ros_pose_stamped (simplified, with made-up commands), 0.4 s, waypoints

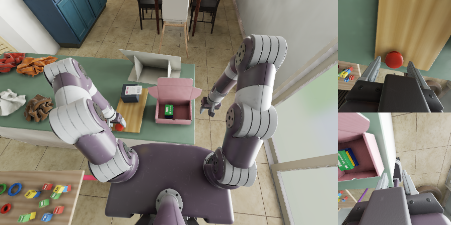R 398 -195 140, 0 7 -100, 0 -100 -7, 40. L 319 350 56, -1 0 -100, -1 -100 0, 75. Base. Head 3 62. Camera 8 5 843, 47 2 -88, 5 -100 0
right_pose: {position: {x: 0.3976, y: -0.1954, z: 0.1398}, orientation: {x: -0.999, y: -0.001, z: -0.002, w: 0.037}}
right_gripper: {position: 0.0404}
left_pose: {position: {x: 0.3194, y: 0.3502, z: 0.0557}, orientation: {x: 1.000, y: -0.003, z: -0.004, w: 0.002}}
left_gripper: {position: 0.0747}
base: {forward: 0.0000, left: 0.0000, turn_left: 0.000}
head: {pan: 0.051, tilt: 1.081}

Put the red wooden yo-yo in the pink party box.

right_pose: {position: {x: 0.3968, y: -0.1957, z: 0.1400}, orientation: {x: -0.999, y: -0.001, z: -0.002, w: 0.037}}
left_pose: {position: {x: 0.3191, y: 0.3501, z: 0.0276}, orientation: {x: 1.000, y: -0.003, z: -0.001, w: -0.001}}
base: {forward: -0.0001, left: -0.0002, turn_left: 0.000}
